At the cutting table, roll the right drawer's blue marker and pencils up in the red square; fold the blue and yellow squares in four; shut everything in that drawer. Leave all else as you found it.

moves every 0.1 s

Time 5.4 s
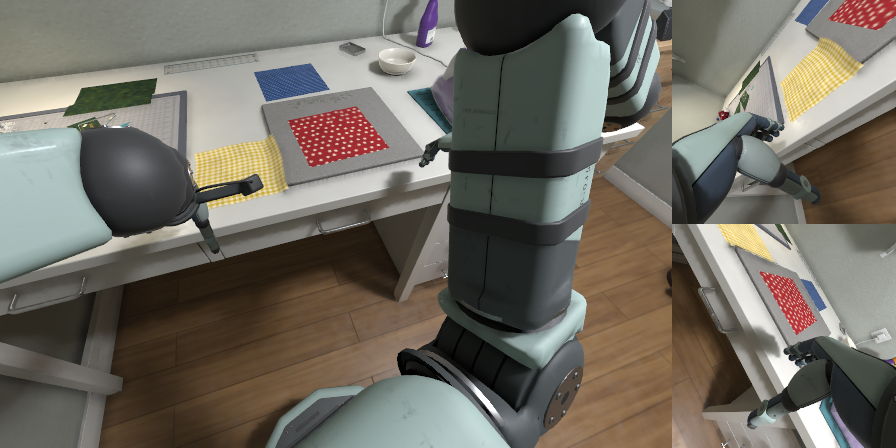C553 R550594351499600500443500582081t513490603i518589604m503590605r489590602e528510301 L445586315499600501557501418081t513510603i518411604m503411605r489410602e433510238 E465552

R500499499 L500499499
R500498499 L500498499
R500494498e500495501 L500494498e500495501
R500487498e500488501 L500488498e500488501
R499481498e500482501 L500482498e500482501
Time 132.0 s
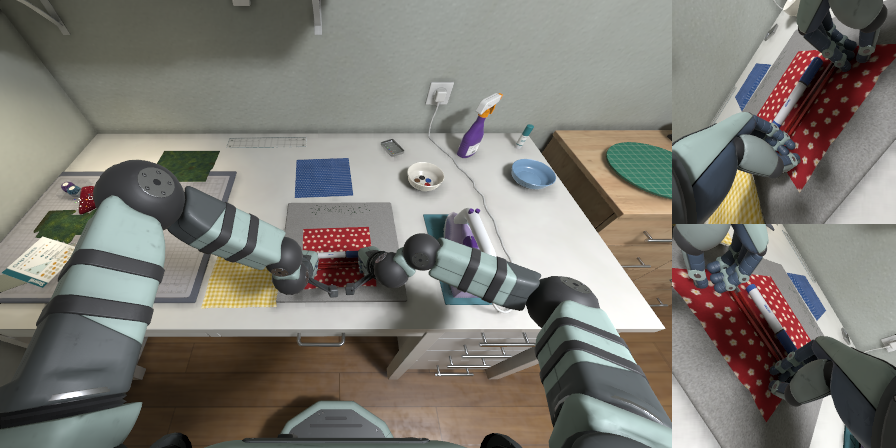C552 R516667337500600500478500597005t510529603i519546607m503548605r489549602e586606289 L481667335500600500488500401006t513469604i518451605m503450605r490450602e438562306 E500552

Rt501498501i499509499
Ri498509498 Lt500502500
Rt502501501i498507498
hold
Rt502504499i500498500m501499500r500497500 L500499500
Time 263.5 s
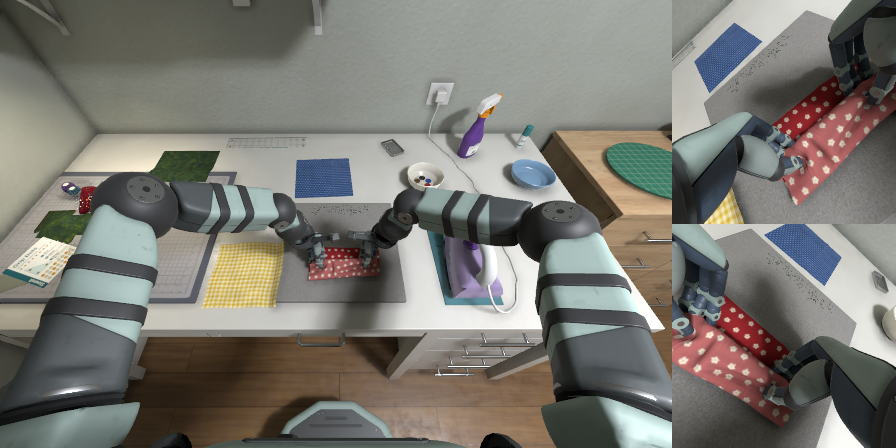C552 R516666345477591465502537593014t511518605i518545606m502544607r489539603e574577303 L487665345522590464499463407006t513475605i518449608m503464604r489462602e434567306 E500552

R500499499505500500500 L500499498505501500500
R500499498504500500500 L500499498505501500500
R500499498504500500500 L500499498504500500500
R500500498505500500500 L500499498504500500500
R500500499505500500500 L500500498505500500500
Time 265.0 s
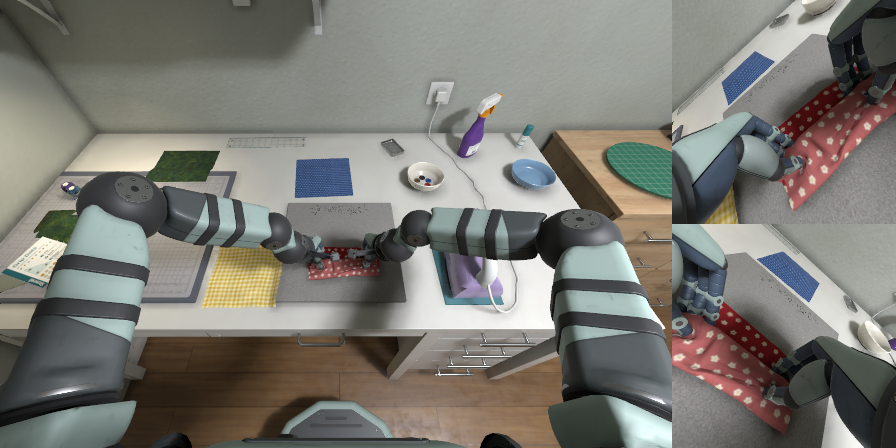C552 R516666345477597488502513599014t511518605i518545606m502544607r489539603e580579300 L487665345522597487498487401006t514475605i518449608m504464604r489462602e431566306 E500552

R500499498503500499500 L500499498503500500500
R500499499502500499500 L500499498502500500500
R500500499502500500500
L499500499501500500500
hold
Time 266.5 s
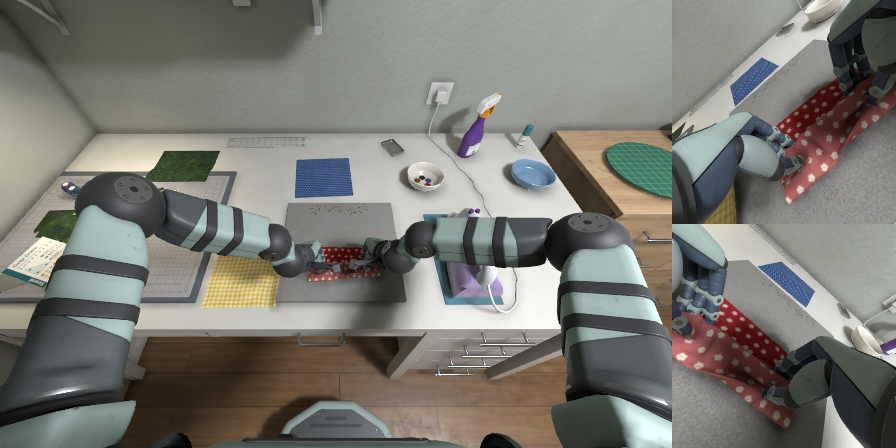C552 R516665343478597495500505600014t511518605i518545606m502544607r489539603e583579299 L487665342522597495500495400006t514475605i518449608m504464604r489462602e430566306 E500552

R499500493503499500500 L499500491503499500500
R500500493503499499500 L499500492503499500500
R500500493503499499500 L500499492503500500500
R500500495 L500499493502500500500
R500501496502500500500 L500499495
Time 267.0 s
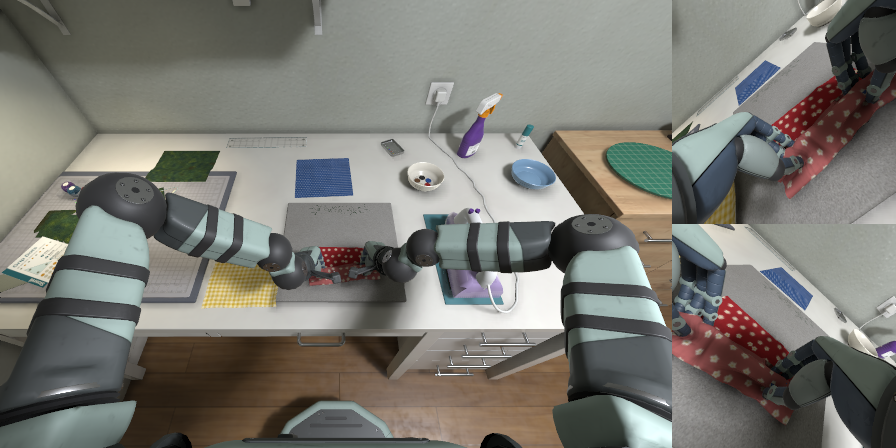C552 R516665340478598499498501600014t511518605i518545606m502544607r489539603e584579299 L487665338522597500502499400005t514475605i518449608m504464604r489462602e430567306 E500552

R500501497 L500499497501500500500t500487496i499516495
Lt499490498i499514496m500499501
hold
Lt499489497
Li499514496m500501500
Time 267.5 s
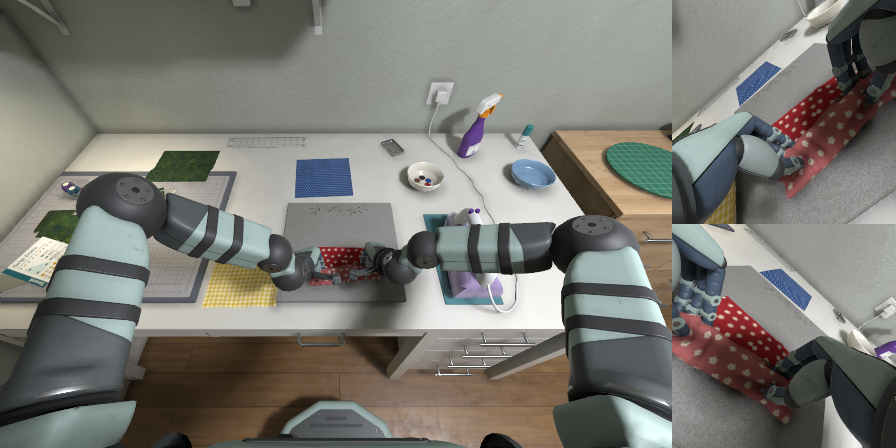C552 R516665340478598500498500600014t511518605i518545606m502544607r489539603e584579298 L487665338522597501502500400006t514476605i518450607m504463604r489462602e431566306 E500552

hold
hold
hold
hold
hold
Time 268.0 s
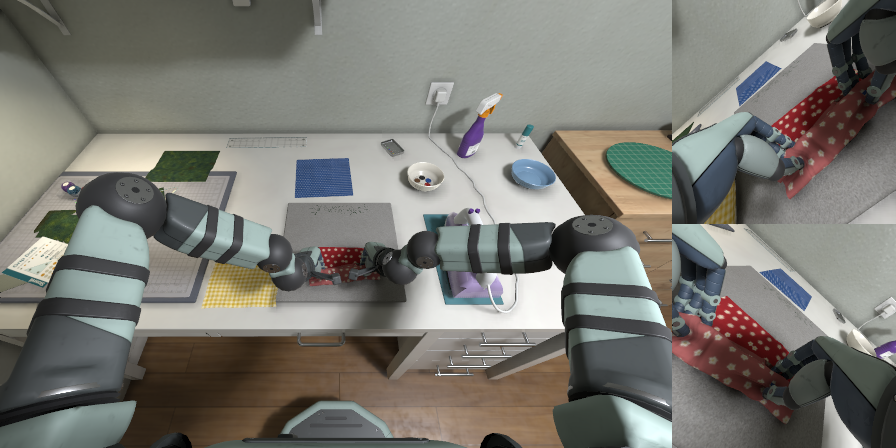C552 R516665340478598500498500600014t511518605i518545606m502544607r489539603e584579298 L487665338522597500502500400006t514476605i518451607m503464604r489462602e431566306 E500552

hold
hold
hold
hold
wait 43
R500501499499500500500 L500500499499500500500
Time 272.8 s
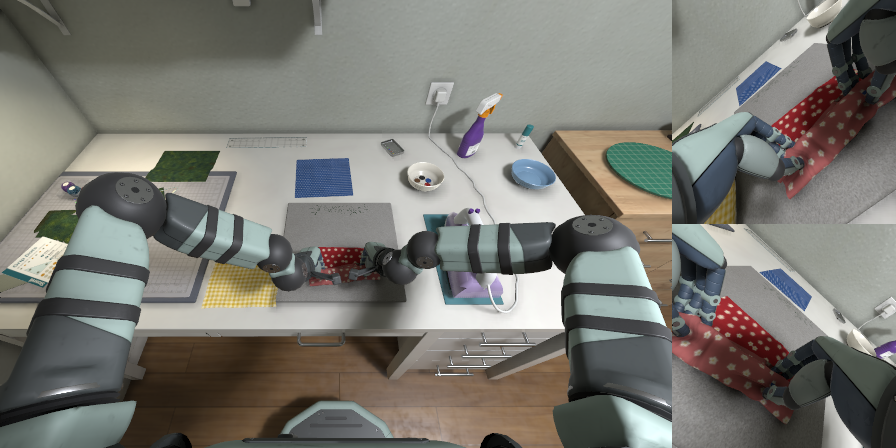C552 R516665340478598500498500600014t511518605i518545606m502544607r489539603e584579298 L487665338522597500502500400006t514476605i518451607m503464604r489462602e431566306 E500552

R500500499498500500500 L500500499498500500500
R500500499497500500500 L500499499497500500500
R500499499496500500500 L499498499496500500500
R500499499495500500500 L499498499495500500500
R500498499495500500500 L499498498495500500500
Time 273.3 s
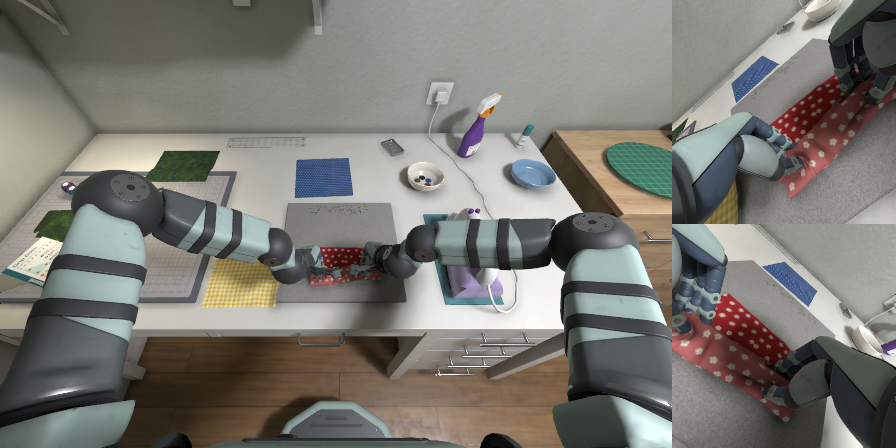C552 R517665339478597492498507600014t511518605i518545606m502544607r489539603e584578299 L487664338523597493502493400003t513475605i517453607m503464604r489462602e430565306 E500552

R499497499495500500500 L500499498494500500500
R499498499494500500500 L500499498494500500500
R499498499494500500500 L500500498494500500500t500491498
R499498499494500500500 L500500499495500499500t500491498i500505498
R500498499495500500500 L500499499495500499500t500490497i500506497
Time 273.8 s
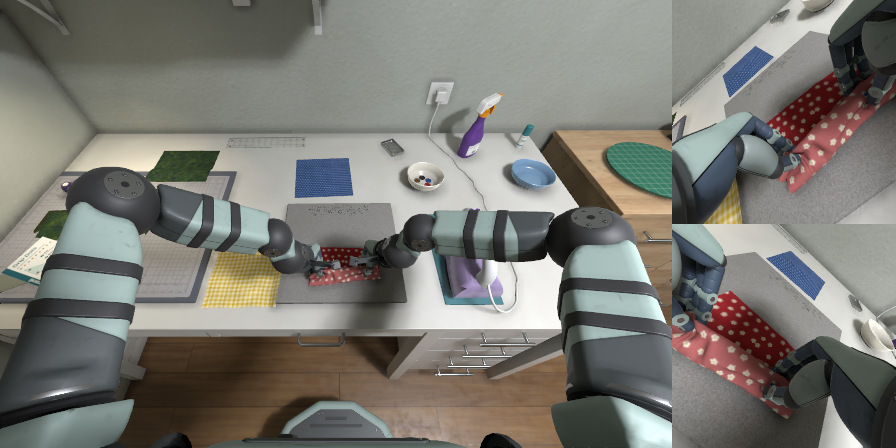C552 R516664339478596483498517599014t511518605i518545606m502544607r489539603e582577300 L487664337523596484502484401000t513470604i517459605m503463605r489462602e430564305 E500552

R500498499495500500500 L499498498494500500500t501489496i500507497m501503498
R500498499494500500500 L500498499494500500500t501488496i499508497
R500498499494500500500 L500498500495500500500
R500498498494500500500 L500498499495500500500e499502500
R499498498495500500500 L500498499494500500500
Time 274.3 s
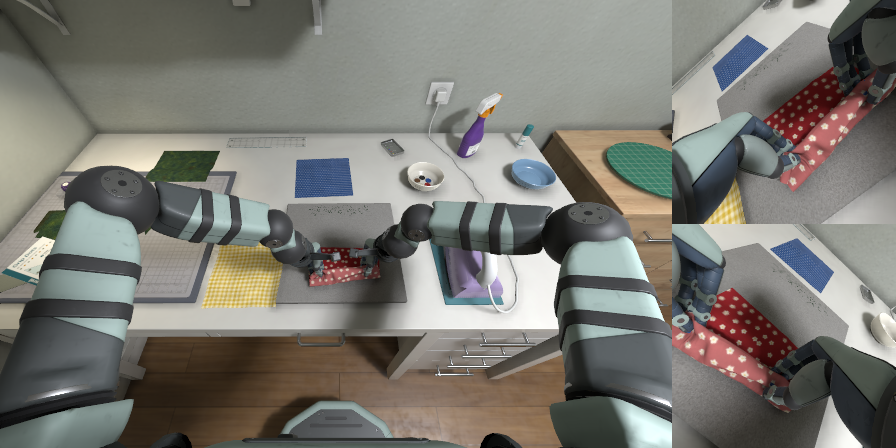C552 R516664338478594472498528596014t511518605i518545606m503544607r489539603e580575300 L487663337523594473502472404000t513469604i517459605m504462605r489462602e430563305 E500552

R499499499495500500500 L500498499494500500500
R500499499494500500500e495503502 L500498499495501500500
R500499499494500500500 L500499499495500500500
R500499499495500500500 L499499499494500500500
R500498499495500500500 L500498499494500499500
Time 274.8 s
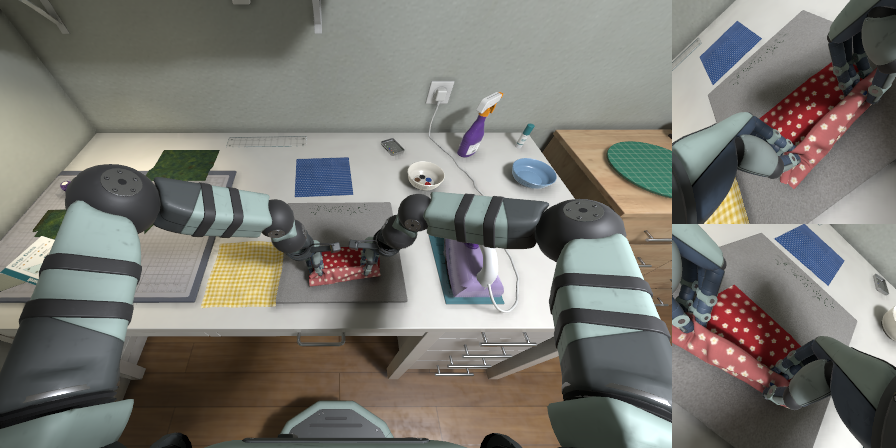C552 R516663338478591464498537593014t511518605i518545606m503544607r489539603e578575301 L487662337523591464502463407000t513469604i517459605m504462605r489462602e430563305 E500552

R500499499494500500500 L500499499495500499500
R499499499494500500500 L500499499495500500500
R499499498495500500500 L500499499495500500500
R500499498495500500500 L500499499494500500500
R500499498495500500500 L500499498494500500500
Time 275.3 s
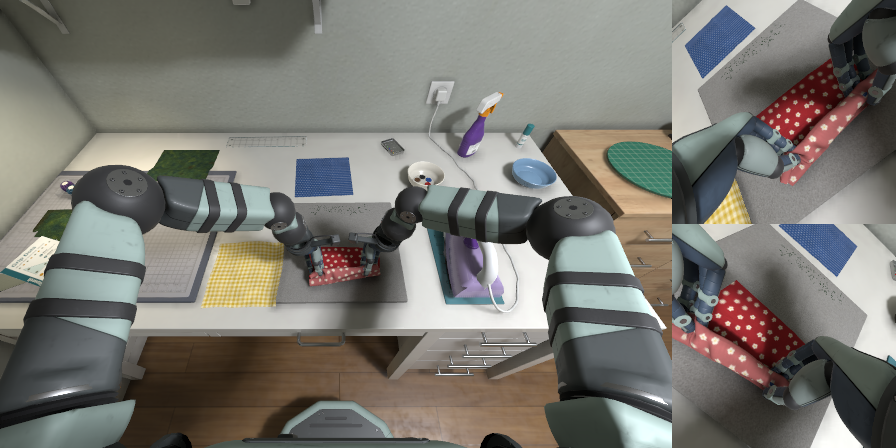C552 R516662338478586454498547588014t511518605i518545606m503544607r489539603e576575302 L487661336524586454501453412000t513469604i517459605m504462605r489462602e432563305 E500552

R500499499494500500500 L500499499495500500500
R500499499494500500500 L499499499495500500500
R500500498494500500500 L499499498494500500500
R500500498495500500500 L500499499494500500500
R500499498495500500500 L500499499495500500500
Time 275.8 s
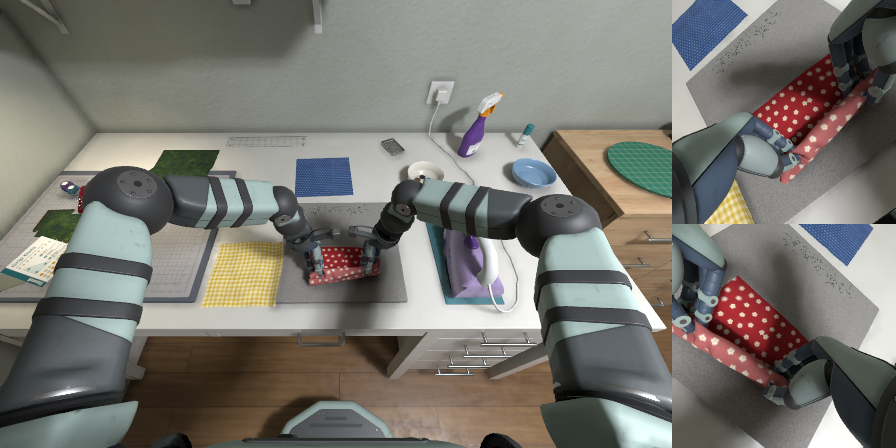C552 R516662337478581445498556583013t511518605i518545606m503544607r489539603e572575303 L487661336524580446501444417000t513469604i517459605m504462605r489462602e434564306 E500552

R500499498495500500500 L500499499495500500500
R500500499494500500500 L500499498494500500500
R500500499494500499500 L500499498494500500500
R500500498495500499500 L499499499495500500500
R500499498495500500500 L499499499495501499500
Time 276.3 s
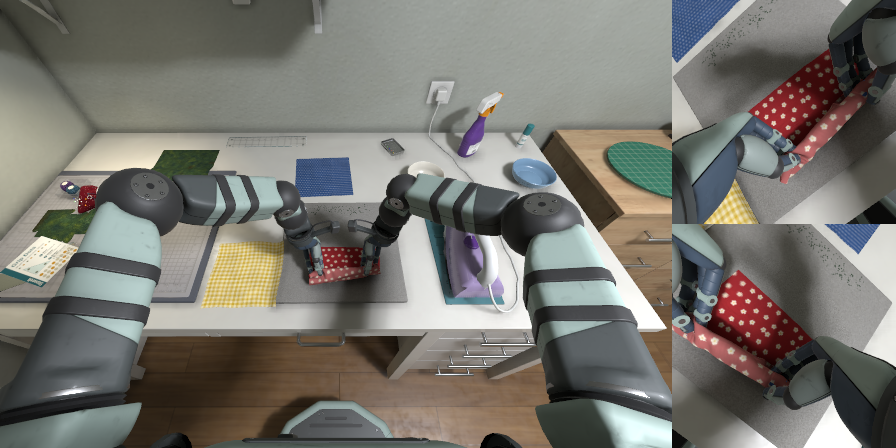C552 R517662337479575437499564577013t511518605i518545606m503544607r489539603e568575304 L487661335524575438501436423000t513469604i517459605m504462605r489462602e437565306 E500552

R500499498494500500500 L500500498494501500500
R500499498494500500500 L500500498494500500500
R499500498495500500500 L500500499495500500500
R500500498495500500500 L499499499495500500500
R500500498494500500500 L499499499495500500500
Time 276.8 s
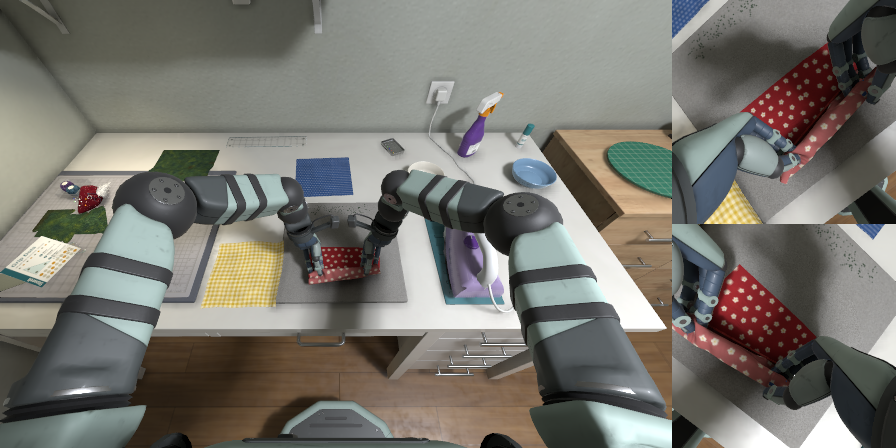C552 R517662336479568429499572569013t511519605i518545606m503544607r489539603e562576305 L487661335524568430501428431000t513469604i517459605m504462605r489462602e440567307 E500552

R500499499494500500500 L500500499495500500500
R500500498495500500500 L500500499494500500500
R500499498495500500500 L500500499494500500500
hold
L500499498
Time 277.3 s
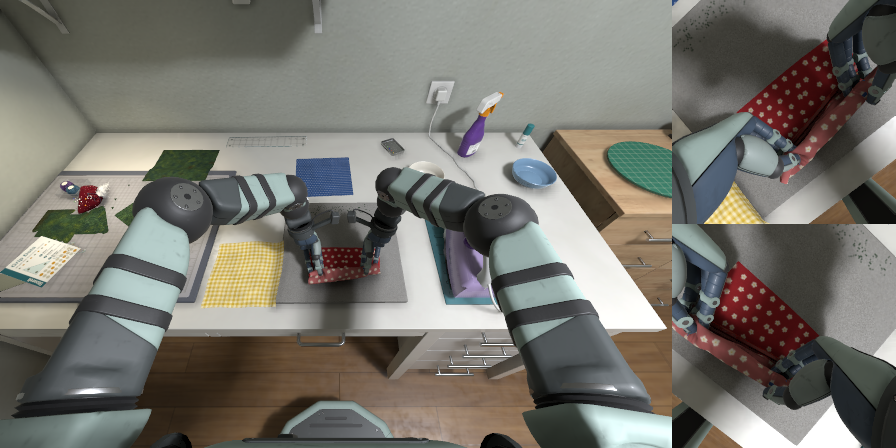C553 R516662336479562424499577563013t511519605i518545606m503544607r489539603e555577306 L487661335524562425501422437000t513469604i517459605m504462605r489462602e444570307 E500552

hold
R500499498
hold
R500500498498500500500 L500499499498500500500
R500500498496500500500 L500500499496500500500
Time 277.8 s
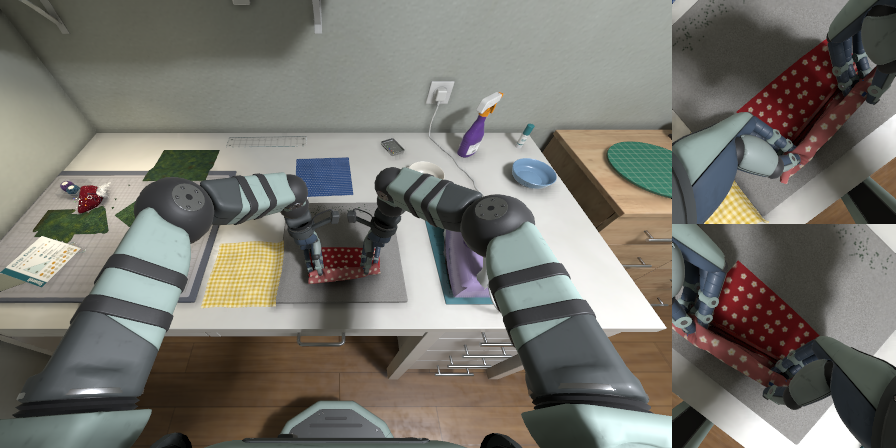C552 R517662336479560423499578562013t511519605i518545606m503544607r489539603e554578306 L487661335524560424501421438000t513469604i517459605m504462605r489462602e445570307 E500552

R500501498494500500500e472510499 L500501499495500500500
R500501499494500500500 L499501499494500500500
R499502501496500500500 L499502502
R500503503e475515495 L499504504498500500500
R500503504501500500500e484512496 L500503505501500500500
